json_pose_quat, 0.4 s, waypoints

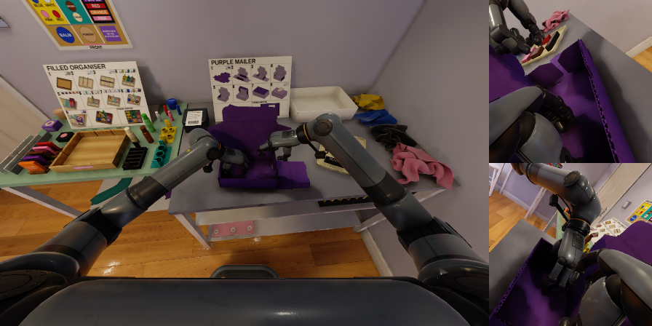R 520 -100 109, 4 24 -97, 19 95 24, 28, tips 17 16 108, 27 77 109, 6 44 75, -13 40 66. L 513 36 19, 1 0 -100, -25 97 -1, 46, tips 17 -15 123, 26 -79 125, 6 -78 124, -15 -79 121. Base. Head 0 53. Camera 122 1 591, 61 0 -79, 0 -100 0
{"right": {"position": [0.520, -0.100, 0.109], "rotation": [0.009, 0.097, 0.988, 0.123], "gripper": 0.028, "thumb": [0.017, 0.016, 0.108], "index": [0.027, 0.077, 0.109], "middle": [0.006, 0.044, 0.075], "ring": [-0.013, 0.040, 0.066]}, "left": {"position": [0.513, 0.036, 0.019], "rotation": [0.003, -0.126, 0.992, -0.003], "gripper": 0.046, "thumb": [0.017, -0.015, 0.123], "index": [0.026, -0.079, 0.125], "middle": [0.006, -0.078, 0.124], "ring": [-0.015, -0.079, 0.121]}, "base": [0.000, 0.000, 0.000], "head": [0.000, 0.919]}

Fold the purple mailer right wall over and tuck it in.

{"right": {"position": [0.520, -0.175, 0.138], "rotation": [0.020, 0.096, 0.989, 0.112], "thumb": [0.017, 0.015, 0.108]}, "left": {"position": [0.512, 0.038, 0.006], "rotation": [0.000, -0.126, 0.992, 0.004], "gripper": 0.044, "thumb": [0.018, -0.017, 0.123], "index": [0.026, -0.078, 0.125], "middle": [0.006, -0.079, 0.124]}}
